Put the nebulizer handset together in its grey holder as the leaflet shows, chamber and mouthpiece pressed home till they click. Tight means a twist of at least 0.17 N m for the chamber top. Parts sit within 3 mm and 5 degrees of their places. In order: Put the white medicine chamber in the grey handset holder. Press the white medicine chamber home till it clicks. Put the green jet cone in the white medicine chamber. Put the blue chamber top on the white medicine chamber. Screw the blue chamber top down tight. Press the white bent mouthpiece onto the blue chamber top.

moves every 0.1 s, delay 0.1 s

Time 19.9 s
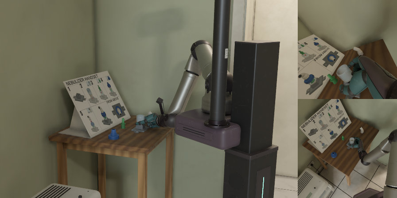C512 R488634742411535529530498595037t515511624i515582625m506543574r490540566l478539560e560539709

R501498499500500498500
R502495499499499496500
R503490499497497493500
R505487498496495490500
R505484499495494488500
R504484499495494487500
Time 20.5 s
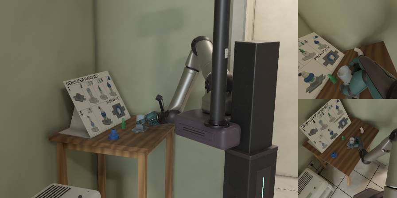C512 R489632742413542525527498596037t515511624i515582625m506543574r490540566l478539560e560532707

R502487499496495489500
R501491499497497492500
hold
hold
hold
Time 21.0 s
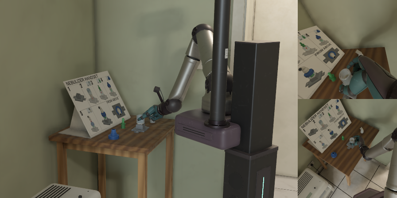C512 R490627741419556517521500598037t515511624i515582625m506543574r490540566l478539560e559520701

Rt500505500i500495500
hold
Ri500495500
Rt500504500i500495500
hold
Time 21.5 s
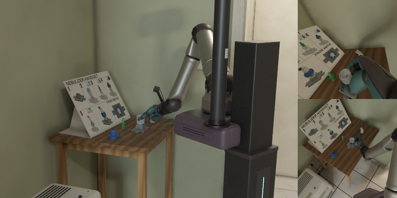C512 R490627741419556517521500598030t515516624i515577625m506543574r490540566l478539560e559520701

Rt500503500i500496500
Rt500503500i500496500
Rt500503500i500496500
Rt500504500i500501500
Rt500506500i500494499
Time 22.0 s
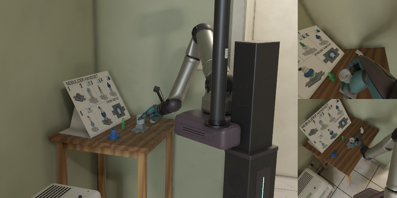C512 R490627741419556517521500598024t515519624i515573625m506543574r490540566l478539560e559520701

Rt501518497i502482496m500500497r500501498l501501498
Rt502528492i504470490r500500497
Rt502530490i504469489m500500497l501500497
Rt503532489i504468488m500500497r500500497l500500498
Rt503532490m500500497r500500497l500500498
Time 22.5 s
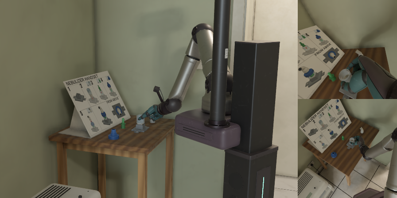C512 R490627741419556517521500598021t515522624i514571625m506544571r490540563l479540557e559520701

Rm500500497l501500498
Rm500500497r500500497l501501498
hold
Rm500500497r500501497l500500498
Rm500500497l500500498
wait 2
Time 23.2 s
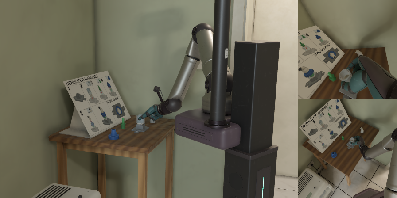C512 R490627741419556517521500598021t515521624i515571625m506544565r490541558l479540553e559520701

R500501499m500501499r500501499l500501499
R500504499
R500506499
R499508499r499501499l500501499
R499509499
R499509499
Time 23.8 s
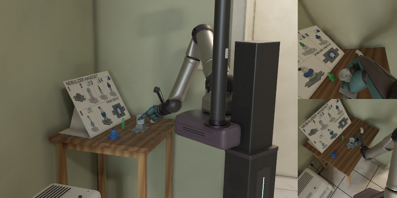C512 R490628742419556518521500598021t517521624i515571625m506545563r490542557l478542551e559521701

R499509498t499532489i504469489r500501500
R499509498t500532489
hold
hold
hold
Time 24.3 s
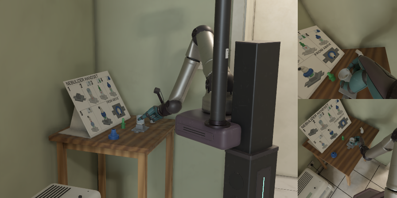C512 R490629742418555518521499598021t519522624i515571625m506545563r490543556l478542551e559522702

R499505499
R499502498
R500500498
R500498498
R500497499
R500497499
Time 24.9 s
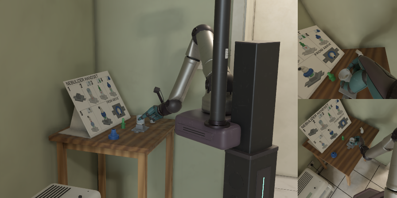C512 R490628741419556517521500598021t517522624i515571625m506545563r490543556l478542551e559520701

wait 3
Rt504532490
hold
R500498499
R500497499
hold
Rt505532490
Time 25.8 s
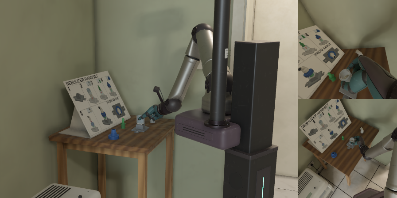C512 R490628741419556517521500598021t515522624i514571625m506545563r490543556l478542551e559520701

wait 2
R501498499t503517496i503483496
R501499499t500500499i500499500
Rt500498500i500502500
Rt500496500i500504500
R501500499t500489500i500510500m500499503r500499502l500499501
Ri501511500m500500506r500500504l501498505
Rt500494500i501506500m500498507r500499504l500499503
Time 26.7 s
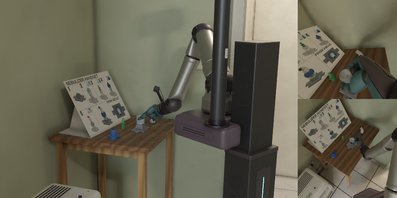C512 R490627741419556517521500598033t515514624i514580625m506544565r490542557l478542551e559520701

Ri501500500m500500506r500497504l501498506
Ri500498500m500500505r500498504
Rt500501500r500498504
Rm500500503r500500502l500500502
Rr500500502
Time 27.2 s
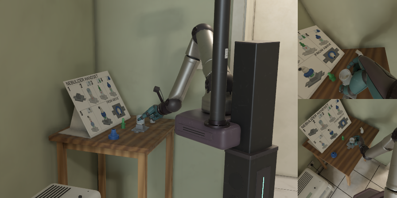C512 R490628741419556517521500598037t515511624i515582625m506544573r490540564l479539558e559520701

hold
Rr500500502
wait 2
R505495499500499500500
R509489499500496500500
R510483502500491501500
R506480506501484501500t500506500i500494500
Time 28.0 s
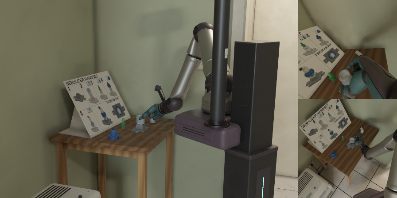C512 R492626741419556515519500598037t515511624i515582625m506543574r490540566l478539559e561519700

R496485512500478502500t500512500i500488500e544505502
R487491517500474502500i500488500e550520509
R482498520500473502500t500501500i500498500
R482499521501475501500t501509498i501490498m500500498r500501498l500500499e541540515
R483501520501477501500t500502500i500497500m499500500r500501500l501500500e522536514
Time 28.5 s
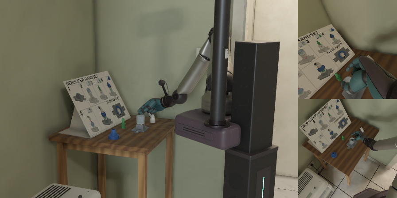C512 R486621747417553484481500598021t515521624i515571625m506543574r490540566l478539559e582525703

R483501519501479501500t500503500e496524512
R481503519500478501500t500501500i500499500m500500501r500500501e470517512
R477507519500474501500t501513497i502486496m500500498r500500498l500500499e449520514
R477512517499472501500t500501500i500498500m500501500r500499500l500500501e445527513
R483513511499476500500t501506499i501494499m500500499r500500499l500500499e456531512
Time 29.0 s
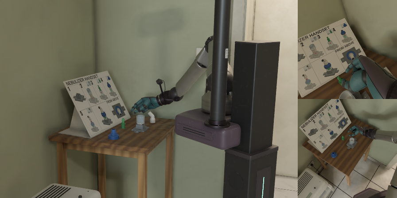C512 R478623755427552456447499585005t516531622i516560623m506543573r490540565l479539559e570535708

R491511505499484500500t500494502i499509502m500500502r500500501l500500501
R497506501499492500500t500496501i499506501m500500501
hold
hold
hold
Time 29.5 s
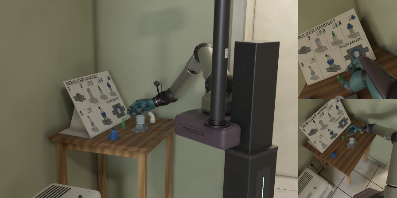C512 R475626756435551444435500576015t515526624i515568625m506544574r490540566l479539560e563542710

hold
hold
hold
R500498499
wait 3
R497501497
R494504495
R488508490501500500500
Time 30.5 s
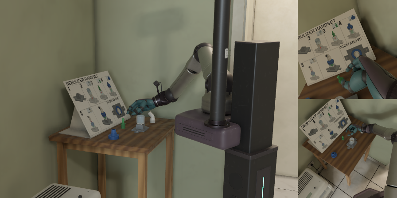C512 R475626755434551445435500576015t515526624i515568625m506544574r490540566l479539560e563542710

R484511487
R481512485
R483511485t500504500i500496500
R487508489
R492505492t500504500i500495500
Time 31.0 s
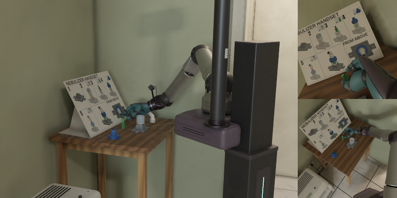C512 R468631750434552445435500576013t515527624i515566625m506544574r490540566l479539560e560544711

R496502496t500504500i500495500
Ri500495500
Rt499503500i500495500
Rt499503500i500495500
Rt500503500i501495500
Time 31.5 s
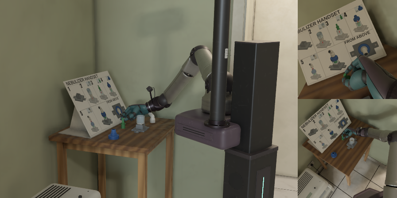C512 R466632749434552445435500576003t515533624i516559626m506544574r490540566l479539560e559545711

Rt500504500i501494500
Rt501503499i501496498
Rt501508497i501491496m500500498r500500498l500500498
Rt501514495i502487494m500500497r500500497
R500498499m500500497l501500497
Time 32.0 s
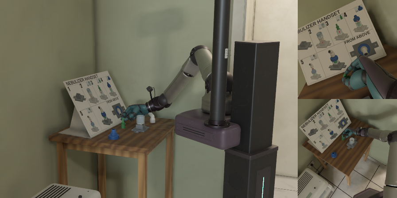C512 R466632749434552445435500576001t515533624i516556625m506544573r490540565l479539559e559545711

R502493498500501500500m500500497r500500497
R504485497500502500500t502513496m500500497r500500497l501501497e511487497
R512470495500506500500m500500497
R520458492500508500500m500500497r500500497l500500498
R532451489500511500500m500500497l500500498
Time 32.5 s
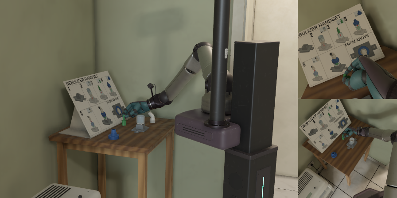C512 R468626748432552448439500579001t515534624i516556625m506544569r490540561l479540555e562541710

R541453485500512500500m500500497r500501497l500500498
R546466484500513500500e546460477
R544480484500511500500m500500497l500501498e543473480
R534495487500508500500r499501498
R522502492500505500500
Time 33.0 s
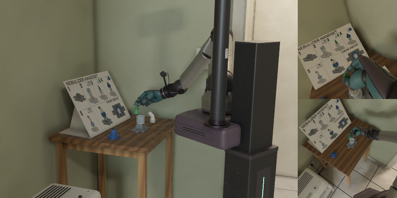C512 R486611743424552461454500589001t515534624i516556625m506544565r491541557l479541552e580521701

R510504495m500501498r499501499l500501499
R504502498
hold
hold
hold
R500501499499500500500
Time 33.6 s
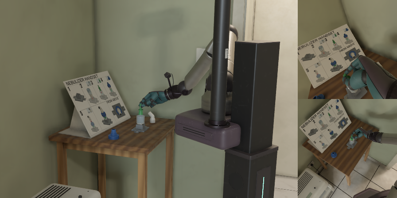C512 R490612742423552463457500590001t515534624i516556625m506545562r490542556l478542551e586520700

R500502500
R500506500498500499500
R500510501498500499500
R500515500
R500517500
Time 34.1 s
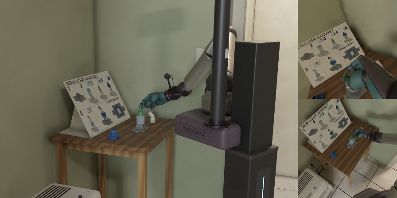C512 R490615742423552462457502590001t515534624i516556625m506545562r490542556l478542551e584522701

R500517499
R500517499
R500514499
R500511499
R500506499500501500500
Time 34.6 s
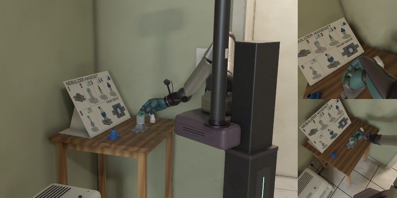C512 R489622742423552462457503590001t515534624i516556625m506545562r490542556l478542551e584527704

R500504499e503506502
Re503504501
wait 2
R500500499t501507498i501494498
R501498499t499500500i500500501
R503494500t500498500i500502500
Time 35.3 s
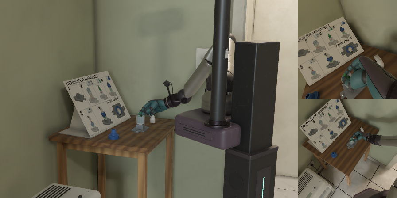C512 R489623743423551462458503591002t516534624i516556625m506545562r490542556l478542551e585529704

R506489501t500496500i500504500
R510482504t500491500i499510499m500500502r500499502l500499501
R514477505t500491500i499511500m500497504r501497503l501497503
R513477505t500496500i499508500m500499506r500499506l500499504
R511482503m500499508l500499503
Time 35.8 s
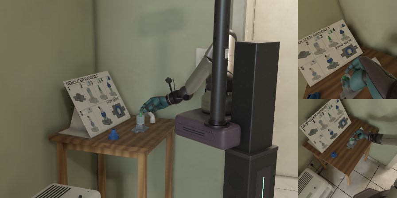C512 R492618744423552463458503591014t515526624i516565625m506544564r490541558l478540552e585524702

R506489501t500501500r500500504l500501504
Rm500500505r500500502l501499504
Rr500500502l501499504
Rm500500502r500500502
Rr500500502
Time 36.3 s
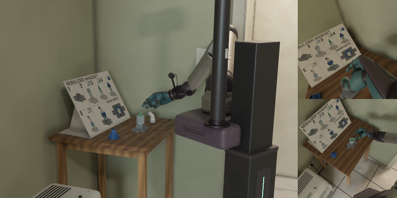C512 R495613745423552462458503591016t515525624i515569625m506543574r490540565l479539559e585520699

Rr500500502
Rt500496501i500505501m500500505
Rt499485502i501515502m499505522
Rt500472501i504528501m498527543
Rt500468498i506527499m498553545
Rt500476497i506521497m500556528
Rt500488497i505510497m502535508
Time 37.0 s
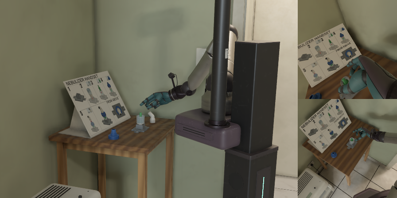C512 R495613745423552462458503591066t515500626i518596627m504566617r490540566l479539559e586520699

Rm502517500
Ri502503499
hold
R499500498500499499500t500513502i501494500m500491500
R496500496501496497500t500517502i500489501m500489500
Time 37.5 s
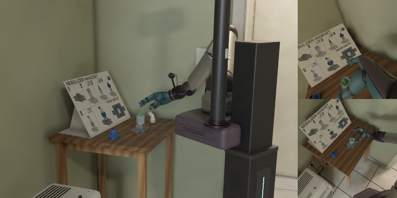C512 R495613745423552462458503591096t515488623i524603625m506606626r490540566l479539559e586520699

R490502490503492494500t500516501i500489500m500489500
R480504482507485489500t500509500i500491500m500489500e474490499
R471506473511479484500i500498500m500495500e462486497
R464507467515474481500i500497500m500495500e452483494
R461509462517471480500i500497500m500497500e445482490
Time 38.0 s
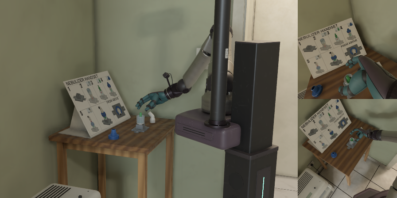C512 R490615740436562455444502583068t515507625i524589626m506590626r490540566l479539559e578517699

R459510460520470481500i500498500
R459510459522469483500t500502500i500501500m500499500
R459510459524469485500t500507500i500499500m500498500r500500499l500500499
R460510457524470487500t500499500i500502500m500499500r500501500l500501500e453491483
R460511457525470489500t500498500i500498500r500501500l500500501e458493483
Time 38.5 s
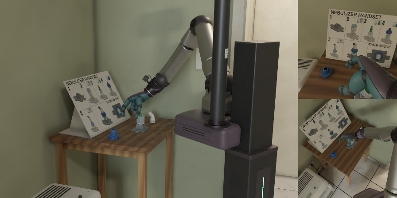C512 R473622721480590461412501547061t515510625i524588626m506586626r490540566l479539559e550510692

R463512458526471492500r500500501l500500501
R467515462525472494500
R473516468522475497500
R482516478517481498500
R491512487511488500500
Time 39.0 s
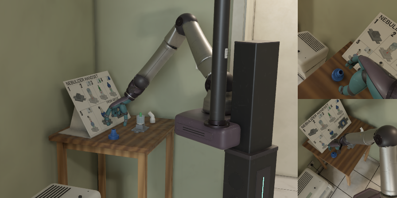C512 R460628707499599490401501510064t515507625i524586626m506586626r490540567l478539560e539509687

R497507494
hold
hold
R502500500500500500500
hold
hold
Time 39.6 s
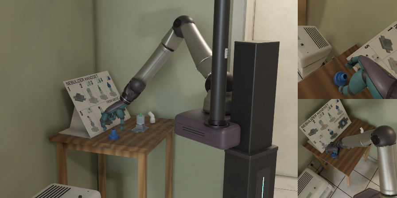C512 R457631704500600500400500500064t515507625i524586626m506586626r490540567l478539560e537511688

R501503500
R501507500
R501513501
R502516501501500500500
R501517501
R501516500t500504500i500497500m500495500
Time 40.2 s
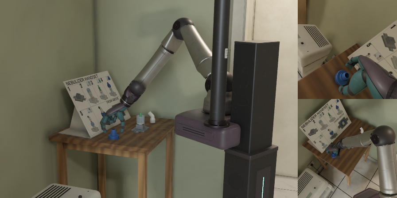C512 R457635704500600500400500500064t515507625i524586626m506586626r490540567l478539560e537514690

R501512500
R501508499t500504500i500497500m500495500
Rt500504500i500496500m500495500
Rt500504500m500495500
Rt500504500i500496500m500494500
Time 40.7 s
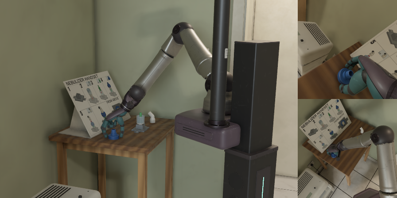C512 R457640704500600500400500500055t515511625i524583626m506580626r490540567l478539560e537519693

Rt500504500i500495500m500494500
Rt500499500i500494500m500499500
Ri500494500
Ri500493499
Rt500503499i500498499m500498499
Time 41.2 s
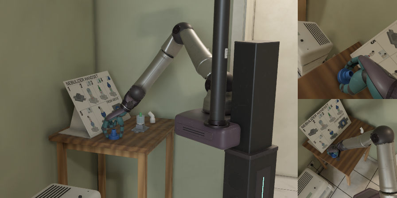C512 R457640704500600500400500500048t515512625i524575626m506576626r490540567l478539560e537519693

Rt501511499i500496499m500495499r500500498l501500498
Rt501518498i499494499m500492498r500500497l501500497
Rt501519498i499491499m500491498
R502499500t501519497i499490498m500490497r500500497l501500497
Rr500500497
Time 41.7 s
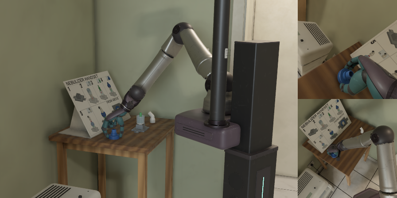C512 R457640704500600500400500500044t515515624i524574625m506574625r490540564l479539558e537519693

Rl501500497
R501500500r500500497
hold
Rr500501497l500500498
R501499500
R502496501
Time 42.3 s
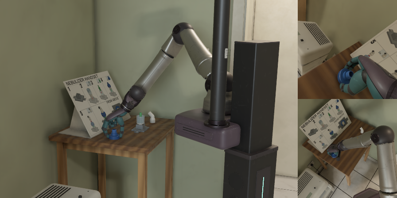C512 R457640704500600500400500500044t515515624i524573625m506574625r490540559l479539553e537519694

R504491503500499500500r499501498l500501499
R509482509500496500500
R516473516500493500500
R524466527500490500500
R532464535500488500500t502519497r500501499l500501499
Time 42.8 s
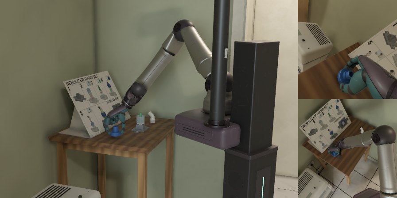C512 R460636707500600501400500496044t515515624i524573625m506574625r490541557l479540552e538515691

R537465541500486500500e512485492
R540467544500486500500e510490495
R540470546500486500500e511497501
R541473546499486500500e508502505
R539480544499487500500e505508509
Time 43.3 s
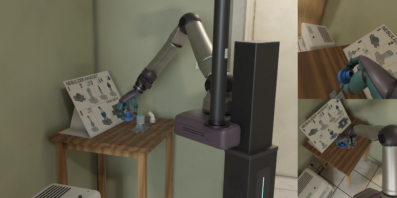C512 R474621725500600501403500476044t515514624i524573625m506574625r490542556l478541551e544508688

R535486539500488500500e501511510
R527494529500490499500e498513509
R518499519500493499500e496511507
R510501509e495508504
hold
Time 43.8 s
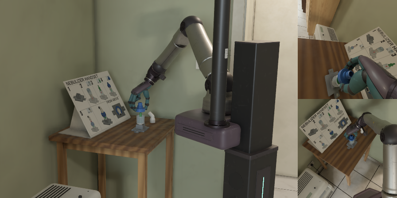C512 R488615741500600500408500460044t515514624i524573625m506574625r490542556l478541551e545512692

hold
hold
R500499499
hold
hold
R499499499
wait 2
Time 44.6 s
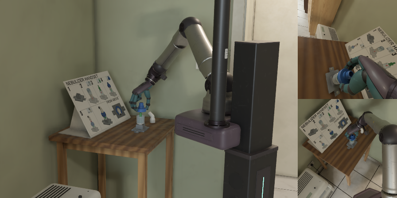C512 R488616741500600500409500459044t515514624i524573625m506574625r490542556l478541551e545513692

hold
R500501499
R500502499
R499506499
R499509499
R500513499
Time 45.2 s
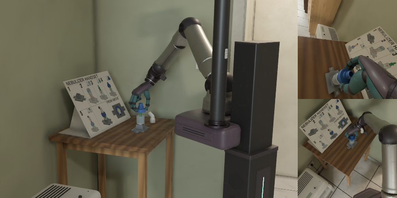C512 R488617741500600500409500459044t515514624i524573625m506574625r490542556l478541551e544513692

R500514499
R501513499
R500511499
R501507499
R501505499
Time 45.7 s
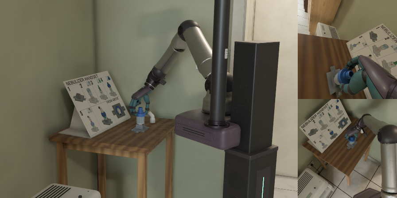C512 R488623741500600500409500459044t515514624i524573625m506574625r490542556l478541551e543517695

hold
hold
R500500500500506500500
R500500500500515500500
R500500500500530501500e506483490
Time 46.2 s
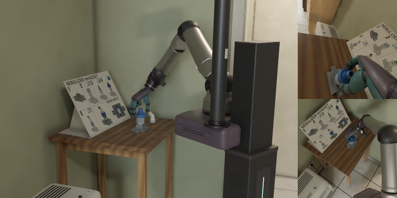C512 R488623741500600500406501465044t516514624i524573625m506573625r490542556l478541551e543516694

R500500500500544501500
R500500501500555501500e505472480
R500500501500561500500
R501500501500563500500
R501500501500563500500
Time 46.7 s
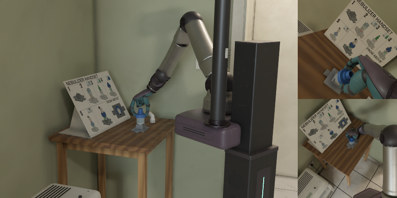C512 R487624742500600500405500532044t515514624i524572625m506573625r490542556l478541551e545507688

R502500500500558500500e483489479
R502500500500554499500e468493474
R502500501501552499500
R502500500501556499500
R502500500501560500500
